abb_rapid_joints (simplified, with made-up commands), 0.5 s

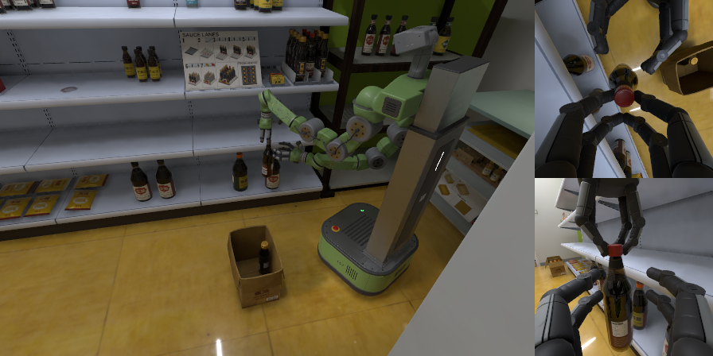R joints -51 9 9 74 84 32 -11, 572 231 617, 91 40 0, 40 -91 0, 64, tips 18 -40 147, 18 40 147, -18 40 147, -18 -39 146. L joints 8 30 59 21 55 -143 1, 627 279 665, -1 1 -100, -69 72 1, 21, tips 19 18 147, 18 -18 146, -18 -5 146, -18 4 146. Torso joints 377. Base. Camera -497 1189 1489, 61 -51 -60, -62 -78 3
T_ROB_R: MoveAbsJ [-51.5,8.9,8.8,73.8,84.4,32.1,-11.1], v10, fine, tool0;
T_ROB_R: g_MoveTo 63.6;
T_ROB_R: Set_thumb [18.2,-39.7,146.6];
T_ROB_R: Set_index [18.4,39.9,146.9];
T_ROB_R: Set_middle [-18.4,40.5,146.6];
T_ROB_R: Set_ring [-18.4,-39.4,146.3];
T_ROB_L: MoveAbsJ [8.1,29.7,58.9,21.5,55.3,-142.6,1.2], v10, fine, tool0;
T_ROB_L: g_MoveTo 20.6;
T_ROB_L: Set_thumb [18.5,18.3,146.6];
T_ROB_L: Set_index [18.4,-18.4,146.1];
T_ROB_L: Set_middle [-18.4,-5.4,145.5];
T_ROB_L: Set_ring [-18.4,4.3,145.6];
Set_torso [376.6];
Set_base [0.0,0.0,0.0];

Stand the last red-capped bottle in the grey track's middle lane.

T_ROB_R: MoveAbsJ [-51.5,8.8,8.9,74.0,84.6,32.0,-11.3], v10, fine, tool0;
T_ROB_R: g_MoveTo 63.4;
T_ROB_R: Set_thumb [18.2,-39.6,146.7];
T_ROB_R: Set_index [18.4,39.8,147.0];
T_ROB_R: Set_ring [-18.4,-40.6,146.3];
T_ROB_L: MoveAbsJ [6.6,34.3,55.0,19.7,53.6,-139.9,0.9], v50, fine, tool0;
T_ROB_L: g_MoveTo 5.7;
T_ROB_L: Set_thumb [18.5,-4.6,136.1];
T_ROB_L: Set_index [18.4,14.4,129.1];
T_ROB_L: Set_middle [-18.4,23.6,127.2];
T_ROB_L: Set_ring [-18.4,-24.8,126.5];
